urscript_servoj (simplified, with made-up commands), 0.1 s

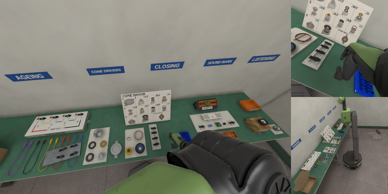R joints -47 31 107 -20 53, 221 -294 73, 9 21 -97, 95 -32 2, 15, tips 17 26 106, 18 68 108, 7 44 74, -10 40 66. Torso joints 907. Base. Camera 119 -33 857, 57 -28 -77, -44 -90 0
servoj([-0.8269, 0.5388, 1.8707, -0.3507, 0.9263])
rq_move(215)
set_thumb([0.017, 0.026, 0.106])
set_index([0.018, 0.068, 0.108])
set_middle([0.007, 0.044, 0.074])
set_ring([-0.010, 0.040, 0.066])
set_torso([0.907])
set_base([0.000, 0.000, 0.0000])

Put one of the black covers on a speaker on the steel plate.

servoj([-0.7685, 0.4265, 1.8724, -0.4260, 0.7686])
set_index([0.018, 0.067, 0.108])
set_ring([-0.010, 0.040, 0.065])
